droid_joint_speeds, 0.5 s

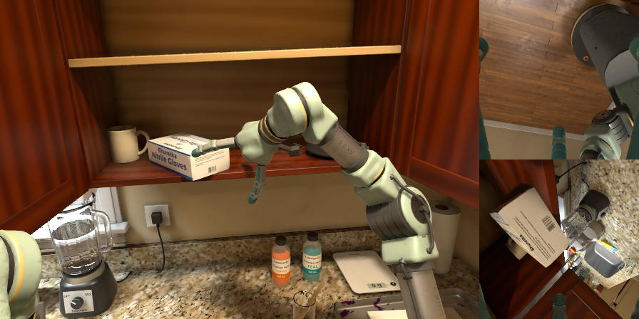R joints 153 28 -101 59 -122 114 57, 541 -277 1436, 78 -12 -61, -18 90 -40, 142, tips 0 -93 140, 81 46 140, -80 47 140. L joints 155 28 -122 74 -95 143 -106, 406 216 1260, 0 0 -100, 0 -100 0, 142, tips 0 82 147, 71 -41 147, -71 -41 147. Torso joints 256. Camera 55 254 1683, 63 -71 -31, -76 -65 -4

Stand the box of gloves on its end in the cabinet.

[-0.05, 0.05, -0.02, 0.06, 0.06, 0.05, -0.03, 0.00, 0.000, 0.000, 0.000, 0.000, 0.000, 0.000, 0.000, 0.000, 0.000, 0.00, 0.00, 0.00, 0.01, 0.00, 0.00, 0.00, 0.00, 0.000, 0.000, 0.000, 0.000, 0.000, 0.000, 0.000, 0.000, 0.000, 0.000]
